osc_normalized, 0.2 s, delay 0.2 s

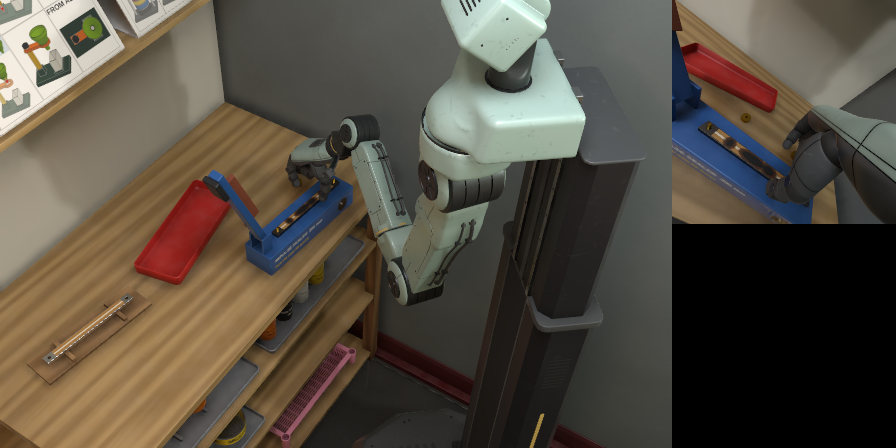R 289 -485 105, 1 -2 -100, 73 -68 2, 38, tips 19 17 149, 20 95 150, 8 53 90, -13 48 79. Base. Camera 405 981 1531, -8 -68 -73, -99 12 0

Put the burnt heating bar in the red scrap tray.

[-0.006, 0.057, -0.004, -0.013, -0.004, -0.009, 0.34, 0.000, 0.000, 0.000, 0.000, 0.000, 0.000, 0.000, 0.000, 0.000, 0.000, 0.000, 0.000, 0.000, 0.000, 0.000]
